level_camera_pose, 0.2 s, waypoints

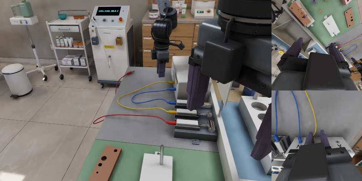R 102 453 833, 0 100 0, -12 0 99, 27. L 111 181 196, 0 100 0, -51 0 86, 94. Base. Camera 540, -2 55 83, 100 4 0
R525613458500600500488500599027 L528545299500600500449500586094 B500500500

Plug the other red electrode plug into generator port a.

R516613465500600500474500596027
